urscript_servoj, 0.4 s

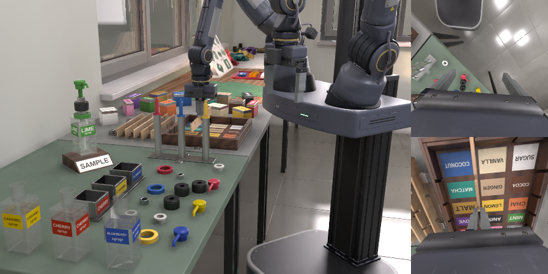R joints 9 35 -12 123 -38 20 -29, 356 -293 72, 0 0 -100, -72 70 0, 4. L joints -4 16 -2 109 -23 58 15, 409 238 259, 0 0 -100, 0 100 0, 110. Torso joints 530. Base. Camera 1135 1141 495, -46 -84 -29, -87 49 0
servoj([0.1527, 0.6168, -0.2125, 2.1440, -0.6605, 0.3453, -0.4992]) # right
rq_move(246) # right
servoj([-0.0734, 0.2761, -0.0368, 1.9059, -0.4034, 1.0119, 0.2626]) # left
rq_move(0) # left
set_torso([0.530])
set_base([0.000, 0.000, 0.0000])

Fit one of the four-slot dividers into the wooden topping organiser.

servoj([0.1446, 0.7216, -0.2604, 2.1223, -0.6858, 0.2530, -0.4607]) # right
rq_move(254) # right
